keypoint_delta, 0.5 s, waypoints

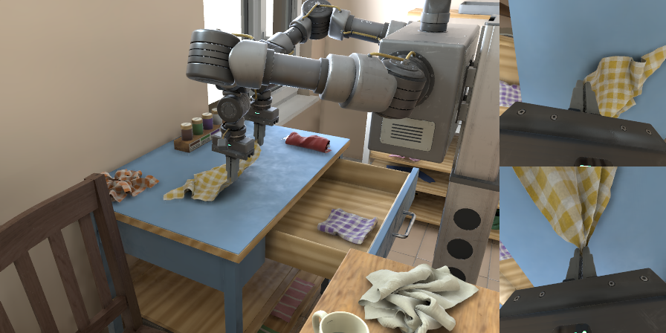R 27 541 1340, -5 100 3, -87 -5 49, 3. L -53 550 1101, -5 100 3, -87 -5 49, 2. Base. Camera 1385, 0 43 90, 100 1 0

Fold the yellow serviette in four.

R517432528475499516468491520 L483426531476493514467497519 B500500500
